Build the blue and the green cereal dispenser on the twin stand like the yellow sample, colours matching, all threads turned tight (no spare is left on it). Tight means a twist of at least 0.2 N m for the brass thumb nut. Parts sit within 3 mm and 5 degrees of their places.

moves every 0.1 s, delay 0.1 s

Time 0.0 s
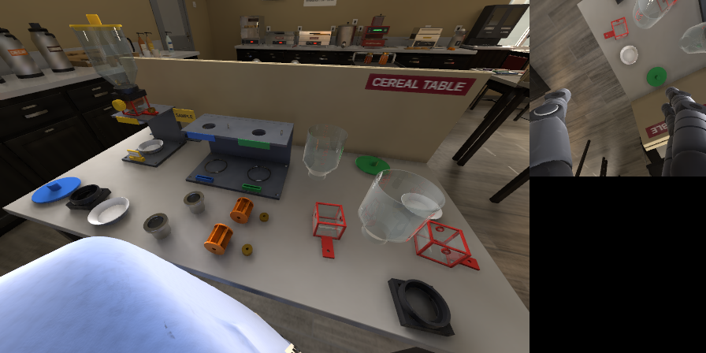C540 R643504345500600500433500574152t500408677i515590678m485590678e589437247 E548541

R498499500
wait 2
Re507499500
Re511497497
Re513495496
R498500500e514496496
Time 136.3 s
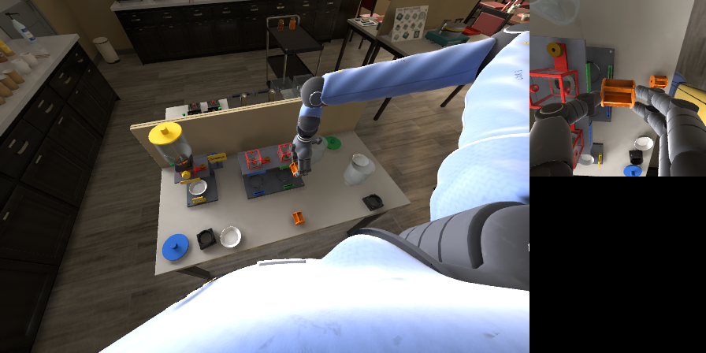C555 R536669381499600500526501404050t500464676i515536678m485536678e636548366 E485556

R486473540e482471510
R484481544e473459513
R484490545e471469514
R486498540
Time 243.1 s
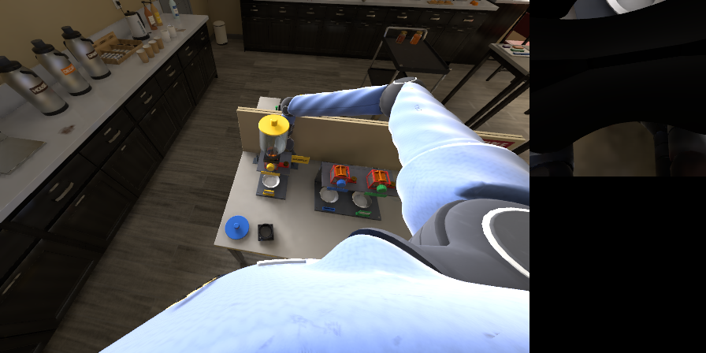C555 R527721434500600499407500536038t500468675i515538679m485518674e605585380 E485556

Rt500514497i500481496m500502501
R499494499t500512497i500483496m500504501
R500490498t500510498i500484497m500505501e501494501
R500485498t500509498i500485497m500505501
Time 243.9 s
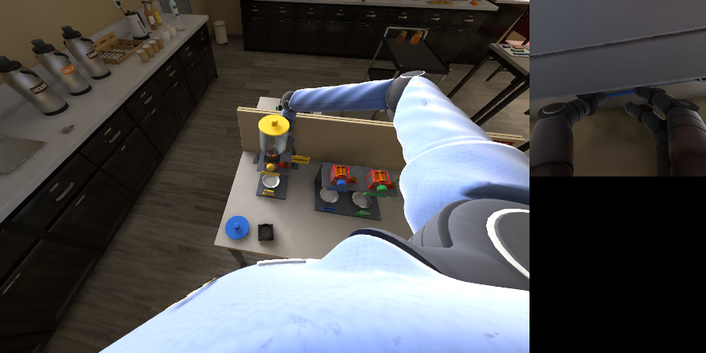C555 R527713434500600500407500536042t500467676i515538679m485523676e608580380 E485556

R512476494500500500500t500512497i500481496m500498500
R523483493501500500500t500513497m500497500
R531489492502500500500e527491488
R536489491502500499500
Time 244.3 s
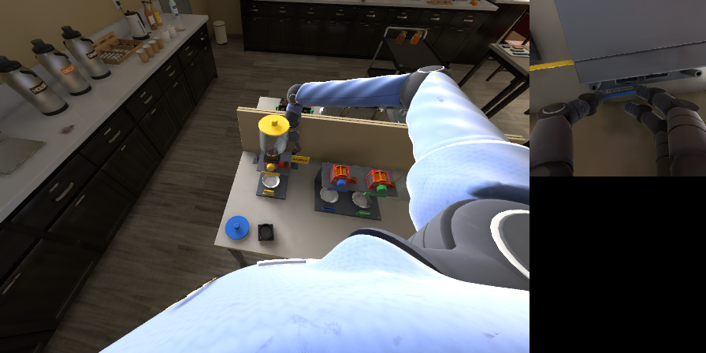C555 R534705432500600501407500536040t500467676i515538679m485522676e615576377 E485556

R535484491503500499500t500511497i500483497m500501500
R532480491503500499500t500510498i500484497
R529476491502500500500t500509498i500485497m500502500
R528469490501500500500
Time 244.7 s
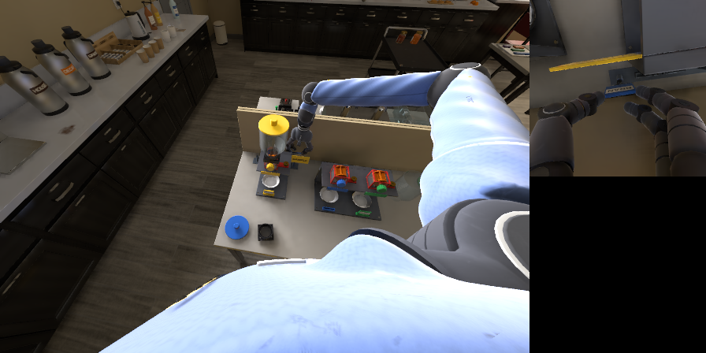C555 R548698429501600506407499536041t500467676i515539679m485522676e629570370 E485556

R530463488499499500500i500484497
R532458487495496503500t500509498i500483497e530480478
R532457486491492506500e529480477
R533455485489490507500e527481477
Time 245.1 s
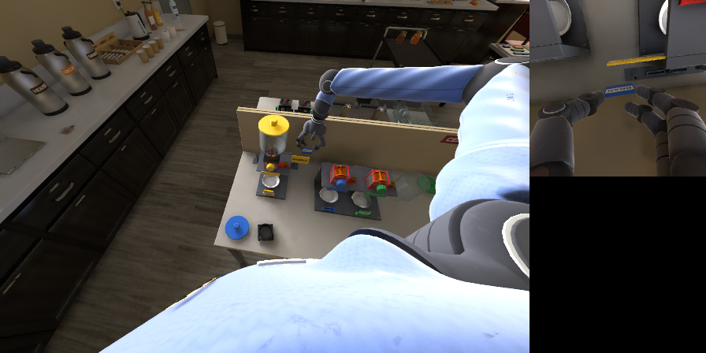C555 R561683424497600502405497533041t500467676i515538679m485523676e642564361 E485556

R532457482488490508500e523483480
R530458478487490508500e520488482
R527460473487490508500e517487483
R521467467488490508500i500485497m500501501e515484484
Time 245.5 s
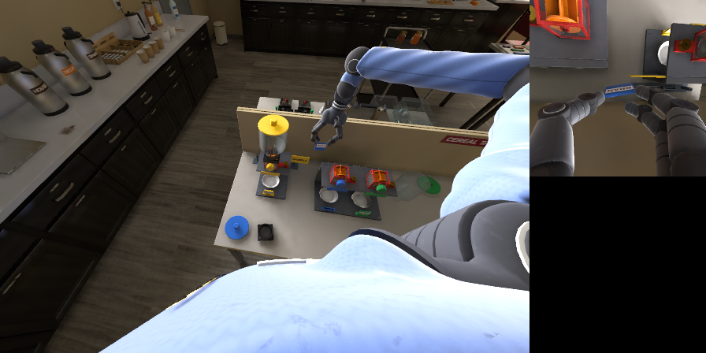C555 R574665416487598485402489519041t500467676i515538679m485523676e654555350 E485556

R515472462489491508500e514483484
R509481455490492507500e514489483
R504486449491493506500t500508498i500486497
R500490445493495506500
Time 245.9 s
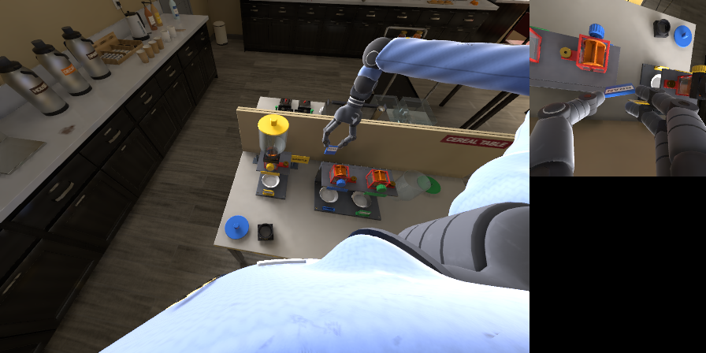C555 R580655398479593470402480509042t500467676i515538679m485524677e661549341 E485556

R498495443495497505500i500487497m500501500
R498499442498499503500i500486497
R497502442501500502500
R498509445504502501500i500485497
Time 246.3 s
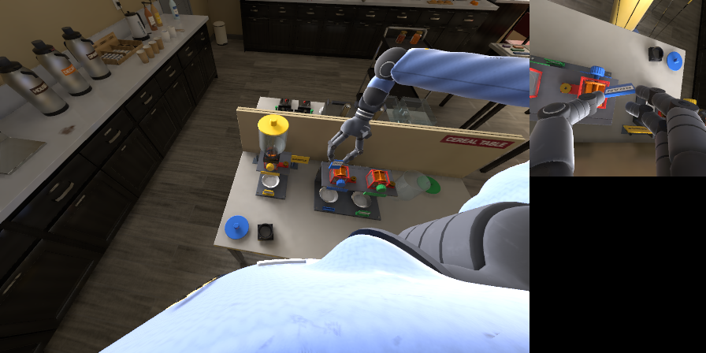C555 R580654375475591466403476506042t500467676i515538679m485525677e671551328 E485556

R500518449506504500500
R502528457509506498500
R504537464511508497500
R505543474513509496500
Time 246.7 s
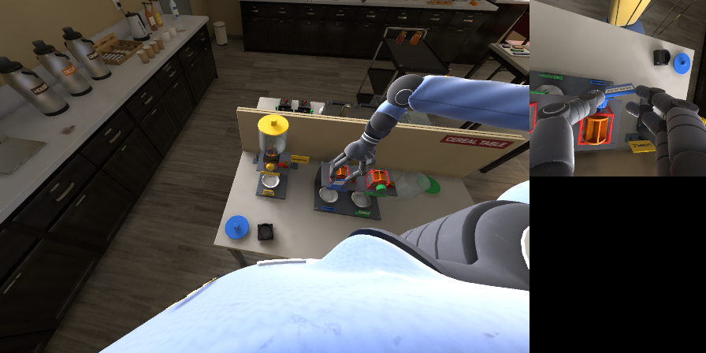C555 R580663356475594478403477510043t500466676i515538679m485525677e680555310 E485556

R507547481515510495500t500509498i500484497m500499500
R506547487516510495500
R506547490516510495500
R505547493516510494500
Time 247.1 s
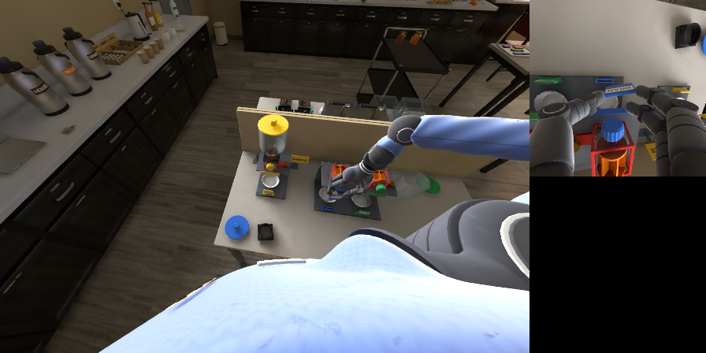C555 R583686350482598504404481520042t500466677i515538679m485524677e685558298 E485556

R505549495516510494500i500486497
R504548496516510494500
R504546497515509494500e494512516
R503537497512507495500
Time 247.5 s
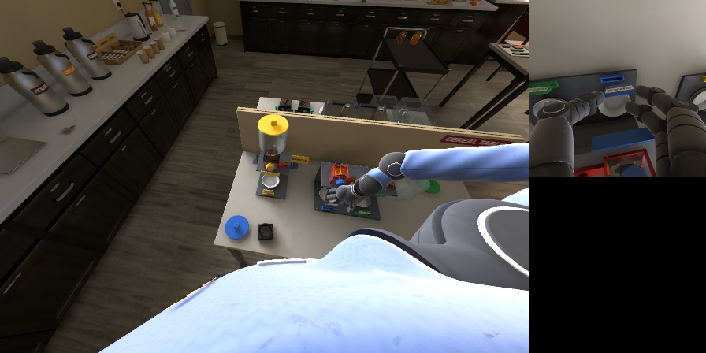C555 R585707349493596526406485530042t500466677i515538679m485524677e683563304 E485556

R501526498509504497500
R500514497505502499500t500508498i500487497m500501500
hold
Ri500486497
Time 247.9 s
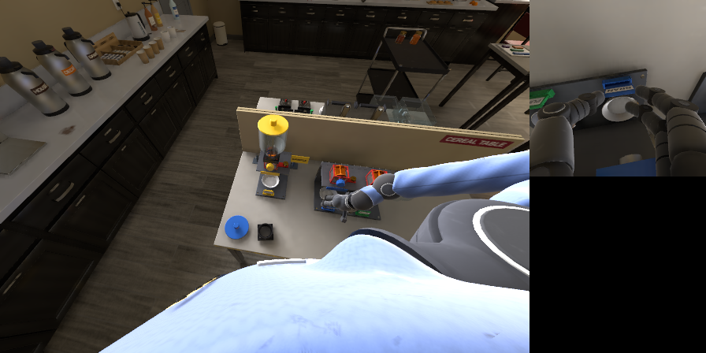C555 R586714349497594534407485533042t500466677i515538679m485524677e681566308 E485556

Ri500485497
R499500499t500509498m500499500
Ri500484497
hold
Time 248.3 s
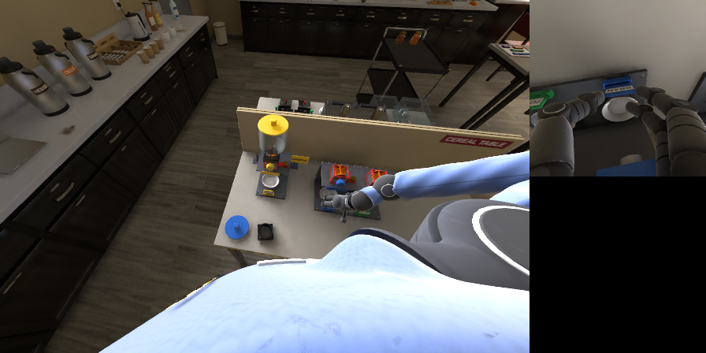C555 R586714349496594534407485533042t500466677i515538679m485524677e681566308 E485556

R500499499501500501500i500485497
R500500498501500502500i500486497
R500501498e503501491
R500502498e502503493
